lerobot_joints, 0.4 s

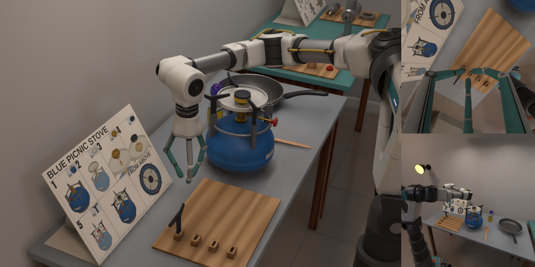R joints 68 43 -71 95 -106 94 60, 519 -158 198, 0 0 -100, -98 20 0, 21, tips 0 -17 200, 14 8 199, -15 9 200. Torso joints 429. Base. Camera 309 1016 1089, 12 -84 -53, -99 -15 1
{"j1.pos": 68.4, "j2.pos": 42.9, "j3.pos": -71.5, "j4.pos": 94.8, "j5.pos": -106.3, "j6.pos": 94.4, "j7.pos": 60.2, "grip.pos": 12, "thumb_x.pos": 0.0, "thumb_y.pos": -17.0, "thumb_z.pos": 199.5, "index_x.pos": 14.4, "index_y.pos": 8.4, "index_z.pos": 199.3, "middle_x.pos": -14.7, "middle_y.pos": 9.0, "middle_z.pos": 199.7, "t1.pos": 428.7, "forward.pos": 0.0, "left.pos": 0.0, "turn_left.pos": 0.0}

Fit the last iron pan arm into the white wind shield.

{"j1.pos": 64.8, "j2.pos": 35.0, "j3.pos": -73.8, "j4.pos": 89.0, "j5.pos": -111.3, "j6.pos": 90.3, "j7.pos": 66.2, "grip.pos": 12, "thumb_x.pos": 0.0, "thumb_y.pos": -16.9, "thumb_z.pos": 199.6, "index_x.pos": 14.1, "index_y.pos": 8.1, "index_z.pos": 199.4, "middle_x.pos": -14.4, "middle_y.pos": 8.7, "middle_z.pos": 199.7, "t1.pos": 428.7, "forward.pos": 0.0, "left.pos": 0.0, "turn_left.pos": 0.0}
